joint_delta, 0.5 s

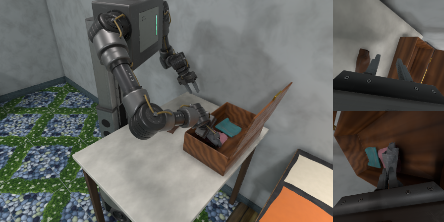R joints 49 34 -81 95 -35 -18 -32, 508 -77 116, 26 59 -76, -31 -70 -65, 5. L joints -1 27 -40 139 -31 -103 -28, 344 188 181, 53 10 -84, 83 -27 49, 45. Torso joints 916. Base. Camera 563 -957 822, -27 78 -57, 94 35 4

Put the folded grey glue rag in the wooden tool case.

R508501492501472483514497 B500500500
